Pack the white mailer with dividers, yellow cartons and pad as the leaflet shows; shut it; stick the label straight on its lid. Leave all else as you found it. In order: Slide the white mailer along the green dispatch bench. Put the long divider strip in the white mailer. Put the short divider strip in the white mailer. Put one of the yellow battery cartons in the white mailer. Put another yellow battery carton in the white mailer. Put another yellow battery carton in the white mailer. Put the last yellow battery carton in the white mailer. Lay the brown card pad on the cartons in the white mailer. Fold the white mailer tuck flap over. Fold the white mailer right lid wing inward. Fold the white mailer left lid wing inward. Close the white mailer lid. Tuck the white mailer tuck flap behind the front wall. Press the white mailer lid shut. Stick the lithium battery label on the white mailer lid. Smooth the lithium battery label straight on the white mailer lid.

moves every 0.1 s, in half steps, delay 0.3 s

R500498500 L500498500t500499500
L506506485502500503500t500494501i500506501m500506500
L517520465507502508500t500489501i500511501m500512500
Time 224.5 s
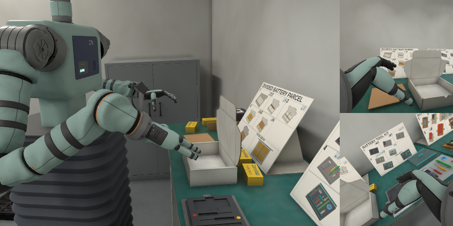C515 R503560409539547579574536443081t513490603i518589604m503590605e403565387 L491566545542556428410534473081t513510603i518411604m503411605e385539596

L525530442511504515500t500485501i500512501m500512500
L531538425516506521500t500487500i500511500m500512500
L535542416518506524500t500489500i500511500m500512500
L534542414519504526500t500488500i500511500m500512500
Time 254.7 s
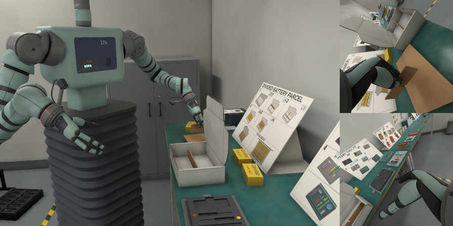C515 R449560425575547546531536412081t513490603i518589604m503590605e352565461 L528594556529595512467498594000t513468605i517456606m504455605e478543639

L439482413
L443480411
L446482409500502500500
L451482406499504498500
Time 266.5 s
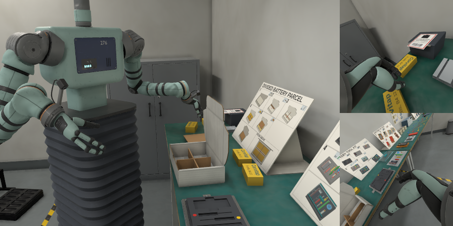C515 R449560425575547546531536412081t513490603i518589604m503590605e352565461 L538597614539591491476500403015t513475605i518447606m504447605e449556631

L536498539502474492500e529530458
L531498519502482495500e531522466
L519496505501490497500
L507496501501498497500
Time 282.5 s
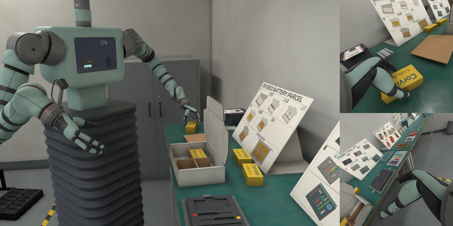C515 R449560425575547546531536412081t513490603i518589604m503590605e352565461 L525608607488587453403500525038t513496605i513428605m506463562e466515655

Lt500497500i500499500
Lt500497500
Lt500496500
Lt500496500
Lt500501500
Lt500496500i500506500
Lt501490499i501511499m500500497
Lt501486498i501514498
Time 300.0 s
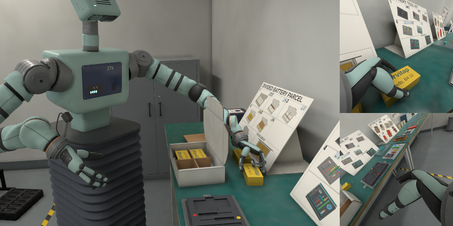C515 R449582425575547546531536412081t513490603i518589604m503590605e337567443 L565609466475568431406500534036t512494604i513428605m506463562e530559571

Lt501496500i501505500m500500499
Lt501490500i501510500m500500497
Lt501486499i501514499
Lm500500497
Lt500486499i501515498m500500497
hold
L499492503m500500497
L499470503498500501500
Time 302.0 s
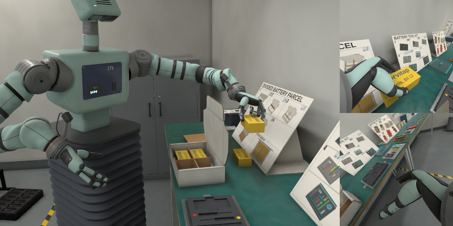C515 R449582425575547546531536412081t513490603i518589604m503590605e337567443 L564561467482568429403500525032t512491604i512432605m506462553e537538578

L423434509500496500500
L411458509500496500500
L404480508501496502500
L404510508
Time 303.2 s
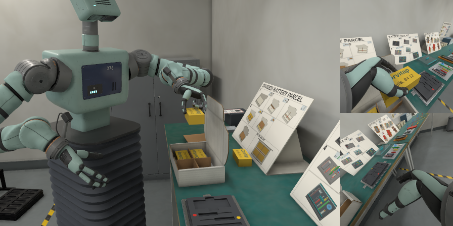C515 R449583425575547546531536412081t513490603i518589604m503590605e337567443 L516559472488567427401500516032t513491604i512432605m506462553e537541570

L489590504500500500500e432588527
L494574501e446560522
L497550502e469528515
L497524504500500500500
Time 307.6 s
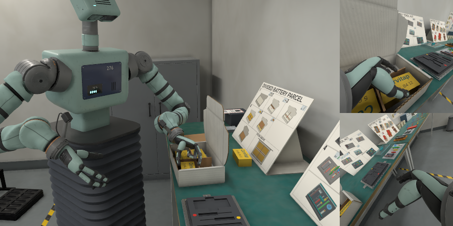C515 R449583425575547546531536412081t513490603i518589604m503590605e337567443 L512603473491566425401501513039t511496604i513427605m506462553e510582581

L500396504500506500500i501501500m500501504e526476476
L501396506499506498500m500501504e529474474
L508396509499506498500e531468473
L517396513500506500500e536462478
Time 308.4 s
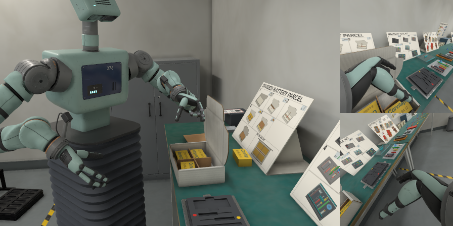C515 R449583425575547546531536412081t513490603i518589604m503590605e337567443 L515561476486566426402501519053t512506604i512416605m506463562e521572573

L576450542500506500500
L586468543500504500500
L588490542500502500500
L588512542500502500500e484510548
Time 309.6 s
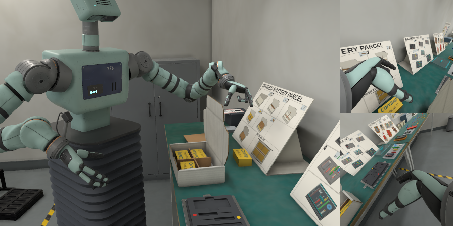C515 R449582425575547546531536412081t513490603i518589604m503590605e337567443 L562560499480567429404500527053t512506604i512416605m506463562e522564597

L503596505e461544492
L500590504
L497572504502498499500
L495552503
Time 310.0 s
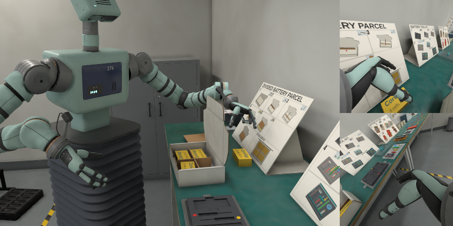C515 R449582425575547546531536412081t513490603i518589604m503590605e337567443 L566583501480567429404500527053t512506604i512416605m506463562e514573599

L496524500
L498504501
hold
hold
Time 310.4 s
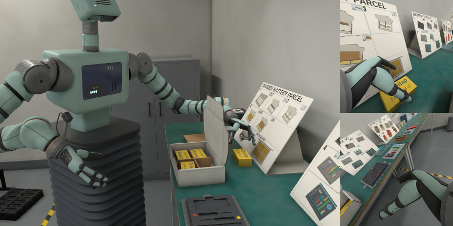C515 R449582425575547546531536412081t513490603i518589604m503590605e337567443 L566597502481568429404500526053t512506604i512416605m506463562e508579598

hold
hold
L497496499
hold
L498496501
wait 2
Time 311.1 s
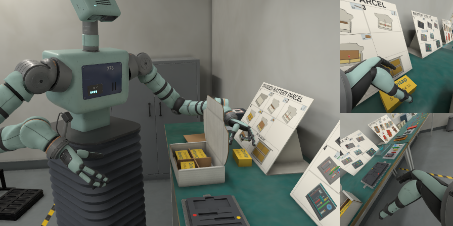C515 R449582425575547546531536412081t513490603i518589604m503590605e337567443 L566598501481568429404500526053t512506604i512416605m506463562e508580598

L498522501t500497500i500504500
L498544501t500495500i500506500
L498548501i500506500
L498540501t500496500i500506500
L498522501t500496500i500506500
L498506501t500496500i500506500
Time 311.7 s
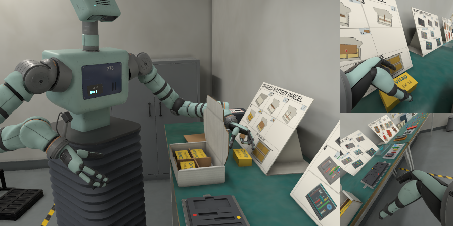C515 R449582425575547546531536412081t513490603i518589604m503590605e337567443 L566603501481568429404500526049t513503605i512420605m506463562e506581597

Lt500496500i500506500
Lt500496500i500506500
Lt500496500i500506500
Lt500496500i501500500
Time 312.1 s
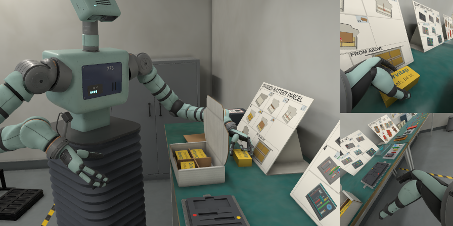C515 R449582425575547546531536412081t513490603i518589604m503590605e337567443 L566609501481568429404500526040t513498605i512427605m506464562e505582596

Lt500497500i500499500
Lt500498500i500504500
Lt501493500i501510500m500500498
Lt501487499i501515498m500500497
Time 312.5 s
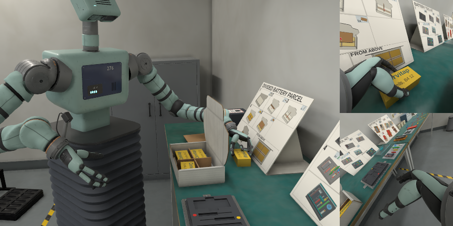C515 R449582425575547546531536412081t513490603i518589604m503590605e337567443 L566609501481568429404500526034t512495605i512432605m506464562e505582596

Lt501486499
Lt501484499i501514498m500500497
L499492503m500500497
L499468503
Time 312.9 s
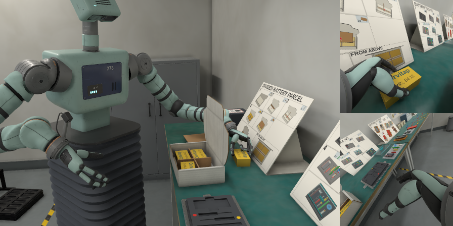C515 R449582425575547546531536412081t513490603i518589604m503590605e337567443 L566609501481568429404500526032t513493605i513434605m506463560e505582596

L500440500m500500497
L497414499500498500500
L498398501500494500500
L495394498499494498500t502486499m500500498
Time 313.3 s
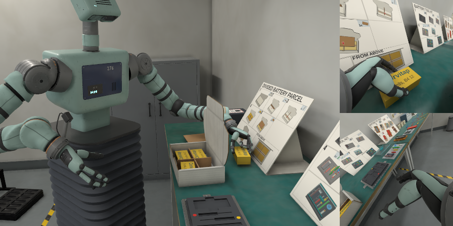C515 R449582425575547546531536412081t513490603i518589604m503590605e337567443 L566605501481568429403500526031t512492605i512434605m506463557e505582597

L491394496499494498500
L486394492502494499500
L482394489499494498500m500499499
L474398487499496498500e533472477
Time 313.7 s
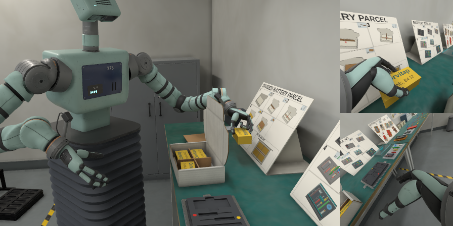C515 R449582425575547546531536412081t513490603i518589604m503590605e337567443 L565583501484568428403501522031t512492605i512434605m506463555e510577598

L465400483500496500500
L457404476500494500500
L449412471499494498500
L438422468499494498500
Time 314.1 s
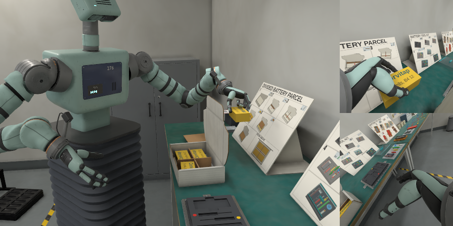C515 R449582425575547546531536412081t513490603i518589604m503590605e337567443 L561561498488568428402501518032t512492605i512434605m506462553e518571595

L428434467500496500500
L419452463500496500500
L412472458500496500500
L412502458
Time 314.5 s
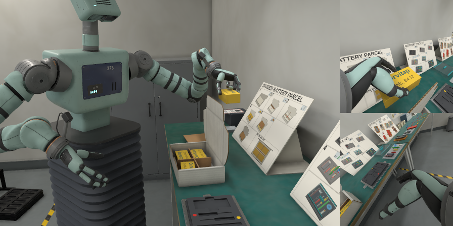C515 R449583425575547546531536412081t513490603i518589604m503590605e337567443 L549543491492568427401502513032t512492605i512434605m506462553e527562586

L417532459498498501500
L432558465
L449574471
L470588480501500502500
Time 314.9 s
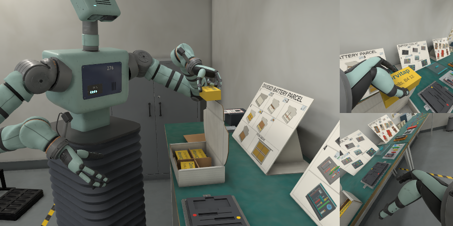C515 R449583425575547546531536412081t513490603i518589604m503590605e337567443 L532540483494569427401503510032t512493605i512434605m506462553e530557572

L490596487499500503500
L506596494499502503500e483526547
L518596499499504503500e493512552
L527594503499506503500e495506551
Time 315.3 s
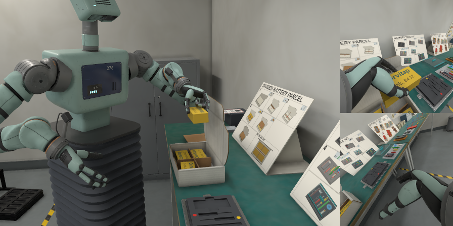C515 R449583425575547546531536412081t513490603i518589604m503590605e337567443 L520559475495568427400502509032t512493605i512434605m506462553e523568567

L530588504501506502500e495502544
L525568504500504500500e494500531
L517548506498504501500e496502521
L508522507e499502510
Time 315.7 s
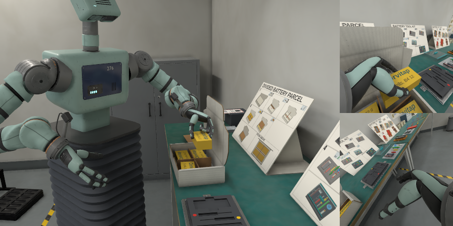C515 R449582425575547546531536412081t513490603i518589604m503590605e337567443 L524582474491568427401500513032t512493605i512434605m506462553e520572578

L505504504e501500502
Le501498497
hold
L499498503
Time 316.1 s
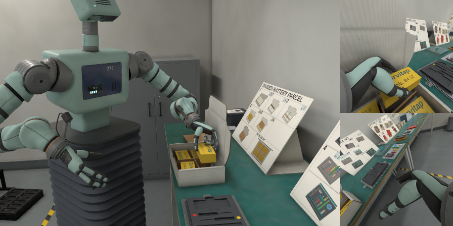C515 R449583425575547546531536412081t513490603i518589604m503590605e337567443 L527591474489568427401500515032t512493605i512434605m506462553e519573583

L501510502500494500500
L503522501500490500500
L502528499500492500500
L503530501
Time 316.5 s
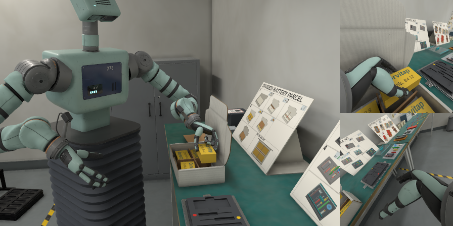C515 R449582425575547546531536412081t513490603i518589604m503590605e337567443 L528592474490568427401500514032t512493605i512434605m506462553e519573583

L502526503e497502502
L500520504
L498518505
L498516505
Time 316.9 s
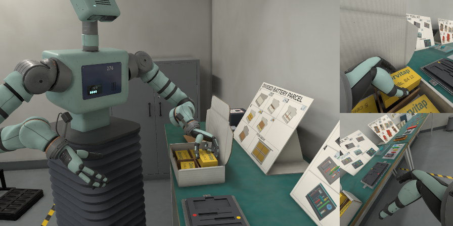C515 R449583425575547546531536412081t513490603i518589604m503590605e337567443 L528599474493568427400500509032t512493605i513434605m506462553e516577582

L500508504
hold
hold
L501500502t501489499i501511498
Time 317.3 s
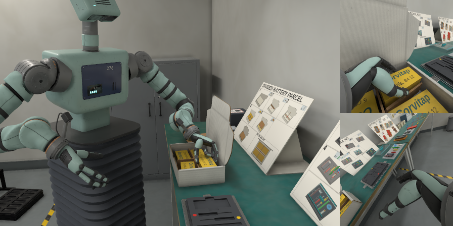C515 R449583425575547546531536412081t513490603i518589604m503590605e337567443 L528603474493568427400500509032t513493605i513434605m506462553e514578582

Lt500496500i500504500
Lt499500500i500499500
L501498502t499501500
Lt499502500i500498500
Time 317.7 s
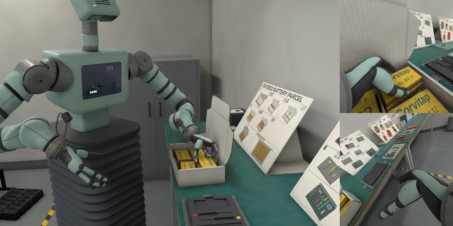C515 R449582425575547546531536412081t513490603i518589604m503590605e337567443 L528603474493568427400500509032t514493605i513434605m506462553e514578582

Lt499503500i500497500
Li500496500
Lt499504500i500495500
Lt499500500
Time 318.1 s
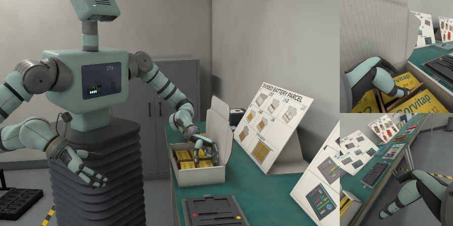C515 R449583425575547546531536412081t513490603i518589604m503590605e337567443 L528603474493568427400500509034t514494605i513433606m506462553e514578582

Lt500498500i500496499
Li500496499
hold
hold
L499470503
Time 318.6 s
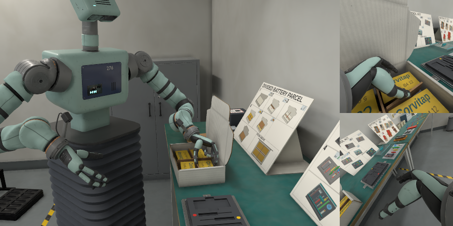C515 R449583425575547546531536412081t513490603i518589604m503590605e337567443 L528603474493568427400500509038t513497605i513430606m506462553e514578582

L491442505e513488495
L476426514e512488500
L462422526e503496505
L447436541m500501504e490506515
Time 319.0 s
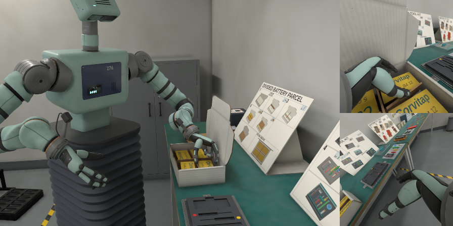C515 R449583425575547546531536412081t513490603i518589604m503590605e337567443 L528601474493568427400500509037t513495605i513429605m506462553e514578582

L438454553t499499500m500500505e482514524
L446468547m500500505e481514520
L461478533m500500505e485512513
L480488518m500501504
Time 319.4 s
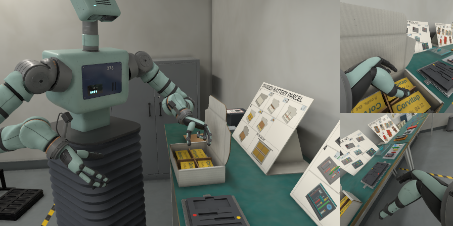C515 R449583425575547546531536412081t513490603i518589604m503590605e337567443 L520586480493568427400500509038t513495605i513427605m506463554e515577584

hold
Lm500500502
hold
hold
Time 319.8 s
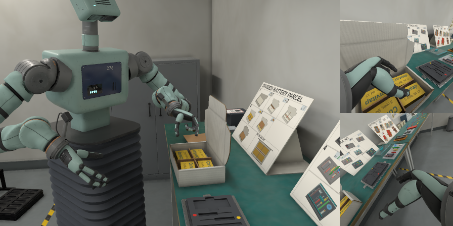C515 R449582425575547546531536412081t513490603i518589604m503590605e337567443 L511581487493568427400500509037t513494605i513427605m506463560e512579587

L497496504
B500498503
B500494511
B500487522
B501481533
B501475543
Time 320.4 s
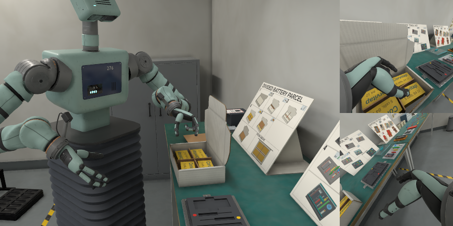C515 R449582425575547546531536412081t513490603i518589604m503590605e338567442 L511581488493568427400500509037t513494605i513427605m506463562e511579588

B502469552
B502464561
B503461567
B503458572
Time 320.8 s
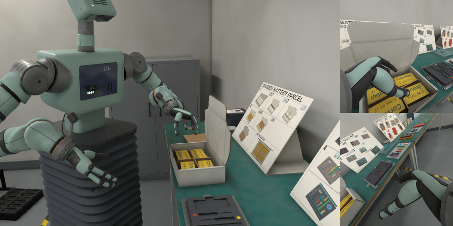C515 R455582423570548553539536415081t513490603i518589604m503590605e342567429 L511581491500568426400500499037t513494605i513427605m506463562e501579591

B503456574
B503455576
B504456575
B504458573
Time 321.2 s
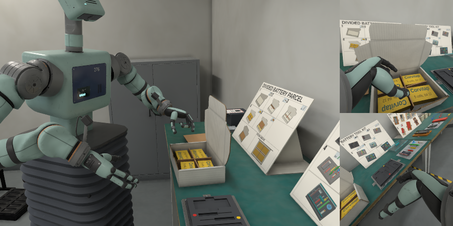C515 R468582420558547566556536425081t513490603i518589604m503590605e357567403 L509581498515568428402500479037t513494605i513427605m506463562e479579594

B503460569
B502463563
B502468555
B502473547
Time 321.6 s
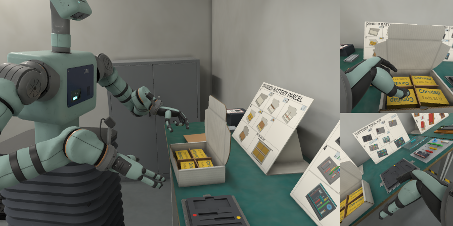C515 R484583419541547578572536440081t513490603i518589604m503590605e379567377 L505581505532568434410500457037t513494605i513427605m506463562e454579591

B501478537
B500485526
B500491515
hold
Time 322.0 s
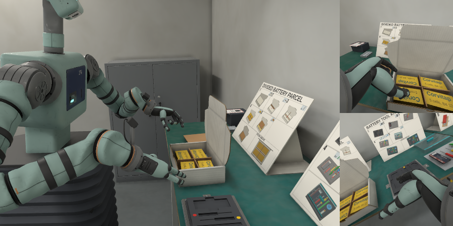C515 R494583421528547584580536453081t513490603i518589604m503590605e399567362 L501581509542568440418500443037t513494605i513427605m506463562e435579586

hold
hold
hold
hold
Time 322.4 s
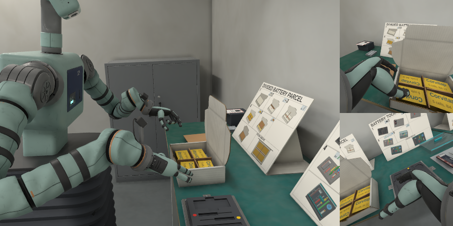C515 R498583422522547585583536458081t513490603i518589604m503590605e406567358 L499581511546568443422500437037t513494605i513427605m506463562e430579583

hold
hold
hold
L505504518508504502500
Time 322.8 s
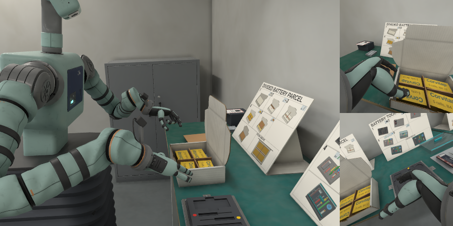C515 R498582423522547585583536458081t513490603i518589604m503590605e406567358 L500581511546568443422500437037t513494605i513427605m506463562e430579583

L513512532518506504500
L517516543524508502500
L519520546529512502500
L519520546533514502500e512454537
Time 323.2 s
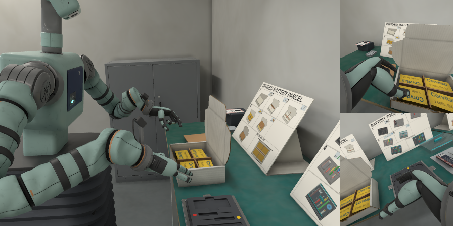C515 R498583423522547585583536458081t513490603i518589604m503590605e406567358 L500581511545568443422500438037t513494605i513427605m506463562e430578584

L518518545533512502500e515456531
L517518543533512502500
L518518540533512502500
L518518540532512500500
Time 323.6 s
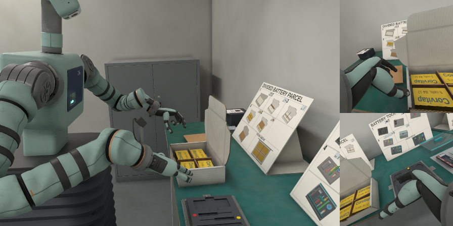C515 R498582423522547585583536458081t513490603i518589604m503590605e406567358 L505587522539581457416512447037t513494605i513427605m506463562e432570592

L516518541532512500500
L516518541531512498500
L517520543531512498500
L518522545533512497500e504474511
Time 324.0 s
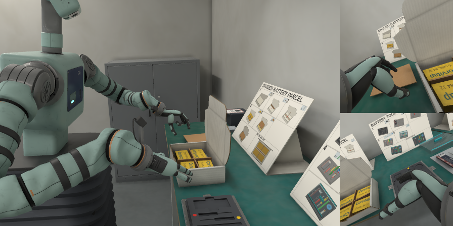C515 R498582423522547585583536458081t513490603i518589604m503590605e406567358 L509592532535590476412524460037t513494605i513427605m506463562e434562597

L518520545530512497500e504476511
L514516538523508496500e500484509
L510512526517506497500
L504504516
